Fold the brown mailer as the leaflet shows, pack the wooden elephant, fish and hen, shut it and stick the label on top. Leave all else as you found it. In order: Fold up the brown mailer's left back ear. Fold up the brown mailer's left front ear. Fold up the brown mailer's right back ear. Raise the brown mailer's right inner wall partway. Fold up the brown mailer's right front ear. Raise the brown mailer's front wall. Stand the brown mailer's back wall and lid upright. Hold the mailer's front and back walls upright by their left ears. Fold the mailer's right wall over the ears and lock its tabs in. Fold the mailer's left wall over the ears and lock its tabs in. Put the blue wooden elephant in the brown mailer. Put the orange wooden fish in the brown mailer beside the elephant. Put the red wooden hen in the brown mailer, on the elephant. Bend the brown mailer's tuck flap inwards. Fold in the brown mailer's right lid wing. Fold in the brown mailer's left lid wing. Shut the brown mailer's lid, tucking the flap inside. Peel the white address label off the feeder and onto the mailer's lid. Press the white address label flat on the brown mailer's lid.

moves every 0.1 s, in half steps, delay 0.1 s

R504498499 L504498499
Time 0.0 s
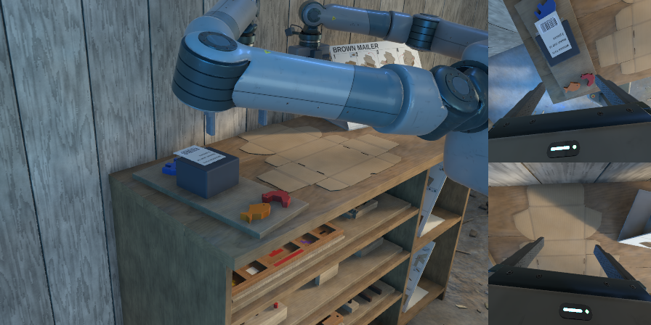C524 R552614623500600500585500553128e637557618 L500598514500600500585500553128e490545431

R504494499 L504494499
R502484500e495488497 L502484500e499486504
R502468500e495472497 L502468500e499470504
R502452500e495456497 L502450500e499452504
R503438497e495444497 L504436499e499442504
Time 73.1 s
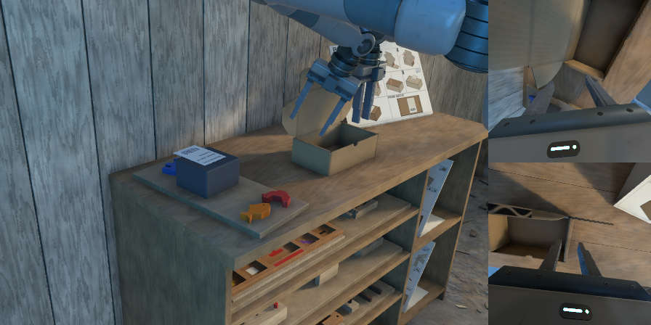C524 R594620606499600500573500569041e679547608 L546613564464592518588539473080e511514506

R525436519500432500500 L419484434505428478500e442502415
R530444524500424500500e522460507 L409486443505430478503
R533450527500420500500 L391490461506434480500
R533450529500418500503 L376494477504438481505
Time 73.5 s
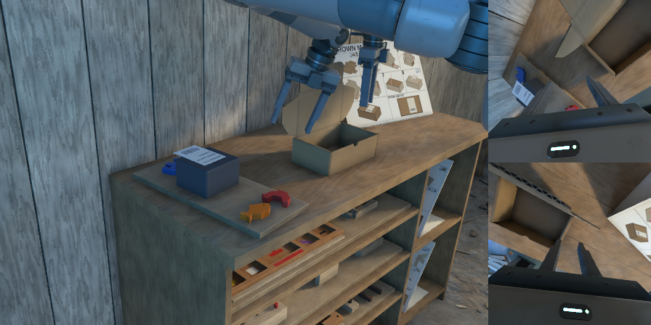C524 R597609610499600500544500590041e682540609 L532611555471595508595528511086e501514492

R535452529500418500500 L366498489504442483500
R535452529500418500500 L362500497504444483504
R535452529500418500500 L360498499505444485500e476520448
R535454527500424500500 L360498499505446485504e483516463
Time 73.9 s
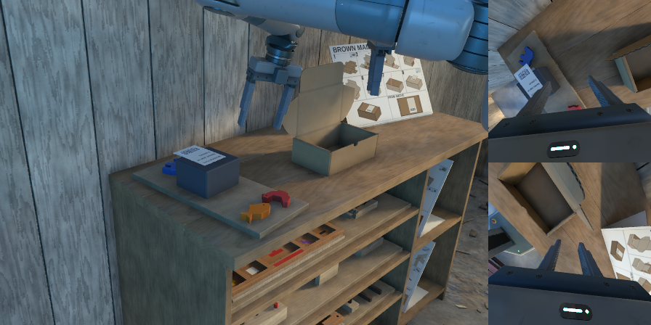C524 R603602614499600500500500600044e688534610 L511611553480598502589518542095e494517478

R525466519500444500500 L360498499505446485500
L360500499505446485505
L360500499505446485500
L358500499505444487504
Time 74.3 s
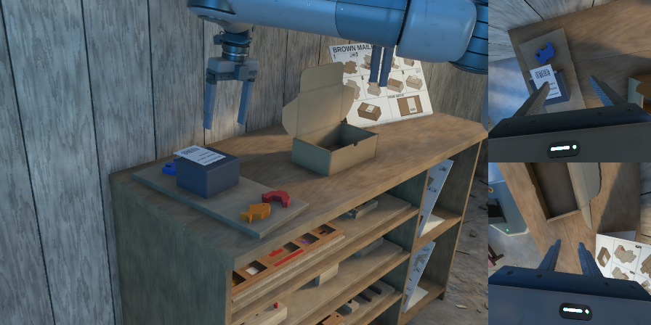C524 R606597618499600500471500596044e692531610 L488611554489599499573509568104e491520472

L362506499505442487500
L371518501505444487500
L397554499504458489500e518554543
L428588500503474493500e522566550
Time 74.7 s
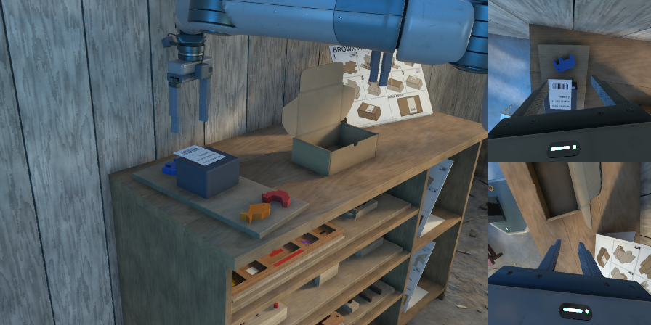C524 R606597618499600500470500595044e692531610 L466613554498600499549502587108e492525473

L461618499e523580546
L484626500e524582542
R502498500 L498596498
L502556498
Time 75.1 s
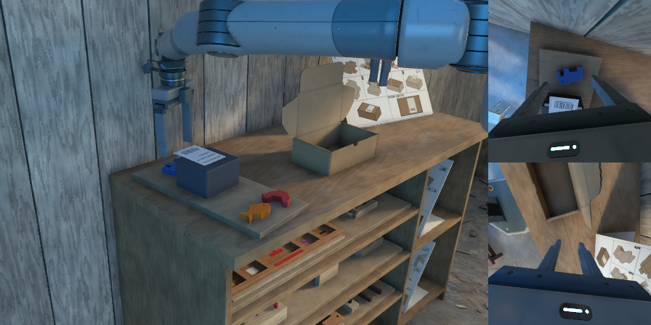C524 R606597618500600500470500595044e692531610 L459630554501600499542500591108e494536480

hold
hold
hold
hold
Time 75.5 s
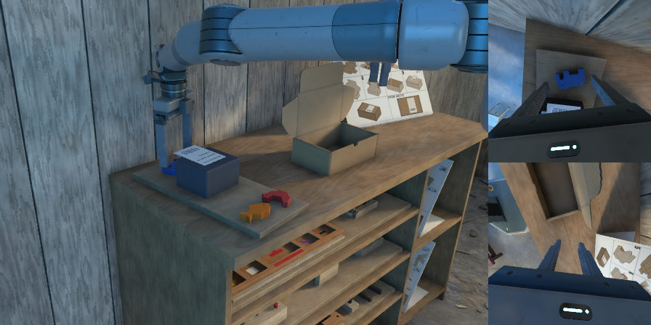C524 R606597618500600500470500595044e692531610 L459635554500600500542500591108e495540481

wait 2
L506496499
hold
L505496497
hold
